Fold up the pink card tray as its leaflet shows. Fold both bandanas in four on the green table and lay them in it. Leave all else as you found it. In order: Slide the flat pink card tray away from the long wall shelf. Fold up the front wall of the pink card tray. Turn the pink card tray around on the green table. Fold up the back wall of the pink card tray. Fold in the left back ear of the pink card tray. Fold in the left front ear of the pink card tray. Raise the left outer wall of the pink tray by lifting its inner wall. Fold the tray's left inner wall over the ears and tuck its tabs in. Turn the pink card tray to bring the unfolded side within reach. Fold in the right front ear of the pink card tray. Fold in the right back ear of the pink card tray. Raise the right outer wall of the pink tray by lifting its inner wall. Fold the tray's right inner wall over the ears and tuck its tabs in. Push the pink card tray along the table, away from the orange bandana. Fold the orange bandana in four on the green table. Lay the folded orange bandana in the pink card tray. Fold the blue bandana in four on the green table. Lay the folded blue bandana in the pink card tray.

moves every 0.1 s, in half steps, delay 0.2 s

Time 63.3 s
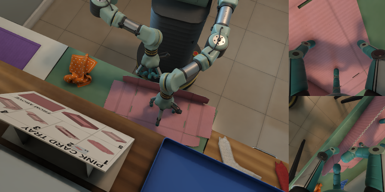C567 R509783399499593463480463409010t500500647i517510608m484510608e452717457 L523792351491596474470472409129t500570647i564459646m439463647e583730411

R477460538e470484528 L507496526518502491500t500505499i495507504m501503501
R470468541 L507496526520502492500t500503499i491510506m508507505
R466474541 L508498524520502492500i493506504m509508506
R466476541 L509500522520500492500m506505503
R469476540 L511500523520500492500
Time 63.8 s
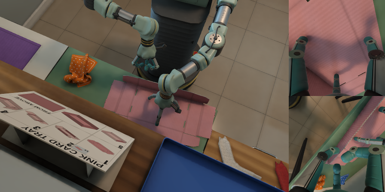C567 R504774406499593463480463409010t500500647i517510608m484510608e446711463 L525792356496599487468486406142t500583646i573457646m425455644e579728413

R474480534 L509498522516500495500i499501500
R485486521 L506498519e441508533
Le468506520
hold
L510498507500500500500
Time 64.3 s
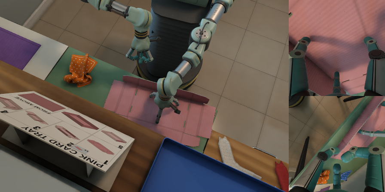C567 R498770413499593463480463409010t500500647i517510608m484510608e439708471 L525793360501600499468499405142t500582646i570459647m429459646e565729419

hold
R502498501
hold
hold
hold
hold
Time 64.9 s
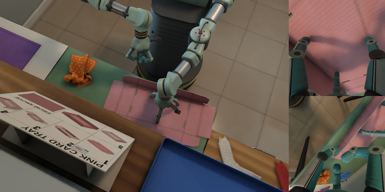C567 R498770413499593463480463409010t500500647i517510608m484510608e438708471 L526793360501600499468500405142t500582646i571459647m429459646e564729420

R503496504
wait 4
Lt500503499i503498499m497498499
Lt500511494i511494494m489494494
Lt500520486i519489487m481489487
Lt500523483i521488484m479488484
Lt500517486i516491487m484491487
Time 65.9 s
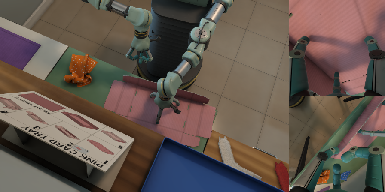C567 R498770413499593463480463409010t500500647i517510608m484510608e438708471 L526793360501600499468500405142t500586645i574457645m426457645e564729420

Li509495492m491495492
Li504498496
hold
hold
L505502512e516506490
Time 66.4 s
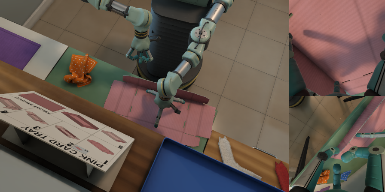C567 R498770413499593463480463409010t500500647i517510608m484510608e438708471 L526793360501600499468500405142t500609627i595445629m405445629e564729420

L506508519e548506475
L508514524501500503500
L509514527
L506516523
L504518518
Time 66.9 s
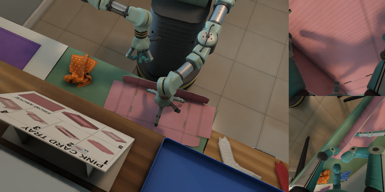C567 R498770413499593463480463409010t500500647i517510608m484510608e438708471 L526795362500600499468499405142t500609627i595445629m405445629e572729416

L504514511
hold
hold
hold
L502498505
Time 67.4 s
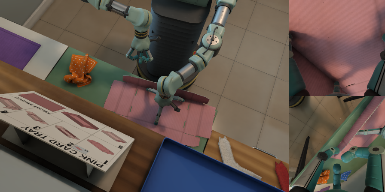C567 R498770413499593463480463409010t500500647i517510608m484510608e438708471 L526798364500600500468500405142t500609627i595445629m405445629e577731414

L502502505
L503506504
L504508504
L504508504
L504508504
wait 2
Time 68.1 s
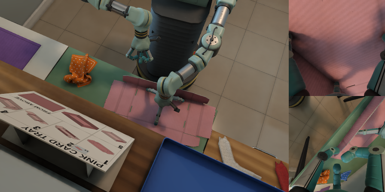C567 R498770413499593463480463409010t500500647i517510608m484510608e438708471 L526800364500600500468500405142t500609627i595445629m404445628e577732414

hold
Li500499499m502501501
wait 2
L505508503i501499499
hold
L504508502498498499500i501498499
L505508503498492499500m500499500
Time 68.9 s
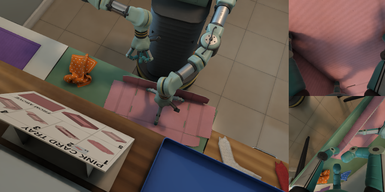C567 R498770413499593463480463409010t500500647i517510608m484510608e438708471 L526800365500600501467501405142t500609627i596445629m405446629e576732414

L505508503498484499500i499499500
L505506503498476499500
L505506503498468499500i498501502
L504506504500460500500i498500502
L504508504500454500500i497500502m502503502
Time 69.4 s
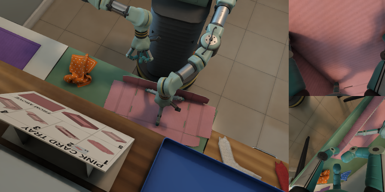C567 R498770413499593463480463409010t500500647i517510608m484510608e438708471 L526800364500600500477500403142t500609627i597444627m404443627e576733414

L504508504500452500500
L504508504500452500500i495499503m502504503
L505508503500452500500i495499503
L505508503498452499500i495499503m501504502
L503508504498452499500i494499503
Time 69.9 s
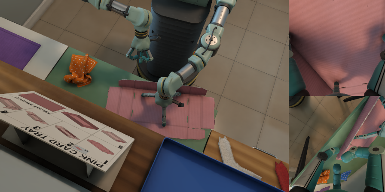C567 R498770414499593463480463409010t500500647i517510608m484510608e438708471 L526800364500600500508500400142t500609627i598445627m405444628e576733414

L503508504498460499500t500499500
L505508503498472499500
Li495498502
L504510502i496497502
Lt500501500i496497501
